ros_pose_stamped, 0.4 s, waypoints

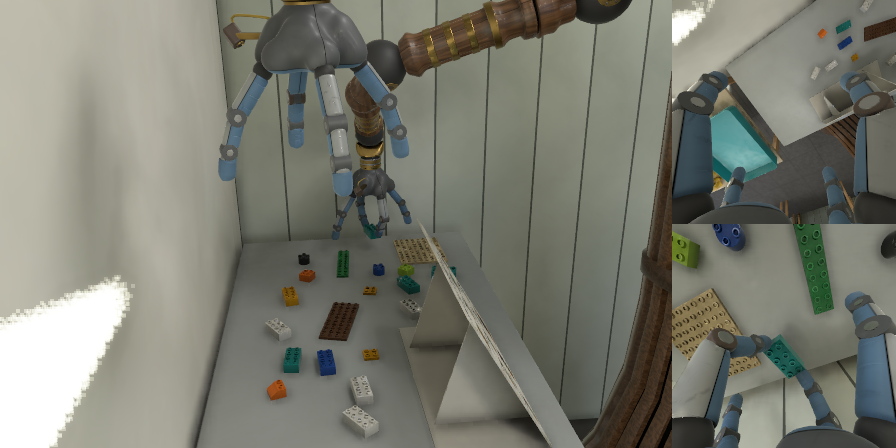R 394 -750 63, 0 0 -100, 13 -99 0, 58, tips 0 -38 178, 116 0 177, 0 40 178, -117 0 176. L 773 151 551, 0 0 -100, 0 -100 0, 195, tips 0 110 179, 110 0 179, 0 -110 179, -110 0 179. Camera 964 912 769, -25 -90 -37, -96 28 -5
right_pose: {position: {x: 0.3942, y: -0.7497, z: 0.0634}, orientation: {x: -0.998, y: -0.067, z: 0.000, w: 0.002}}
right_gripper: {position: 0.0579}
right_thumb: {thumb_x: 0.0000, thumb_y: -0.0376, thumb_z: 0.1782}
right_index: {index_x: 0.1159, index_y: 0.0000, index_z: 0.1769}
right_middle: {middle_x: 0.0004, middle_y: 0.0399, middle_z: 0.1781}
right_ring: {ring_x: -0.1166, ring_y: 0.0000, ring_z: 0.1764}
left_pose: {position: {x: 0.7731, y: 0.1509, z: 0.5511}, orientation: {x: -1.000, y: 0.000, z: 0.001, w: 0.001}}
left_gripper: {position: 0.1954}
left_thumb: {thumb_x: 0.0000, thumb_y: 0.1097, thumb_z: 0.1788}
left_index: {index_x: 0.1098, index_y: 0.0000, index_z: 0.1788}
left_middle: {middle_x: 0.0000, middle_y: -0.1097, middle_z: 0.1789}
left_ring: {ring_x: -0.1098, ring_y: 0.0000, ring_z: 0.1788}

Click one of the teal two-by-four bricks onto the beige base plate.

right_pose: {position: {x: 0.3675, y: -0.7049, z: 0.0825}, orientation: {x: -0.958, y: -0.286, z: 0.000, w: 0.001}}
right_gripper: {position: 0.0429}
right_thumb: {thumb_x: 0.0000, thumb_y: -0.0171, thumb_z: 0.1692}
right_index: {index_x: 0.1166, index_y: 0.0000, index_z: 0.1765}
right_middle: {middle_x: 0.0001, middle_y: 0.0107, middle_z: 0.1638}
right_ring: {ring_x: -0.1162, ring_y: 0.0000, ring_z: 0.1766}
left_pose: {position: {x: 0.7731, y: 0.1511, z: 0.5510}, orientation: {x: -1.000, y: 0.000, z: 0.001, w: 0.000}}
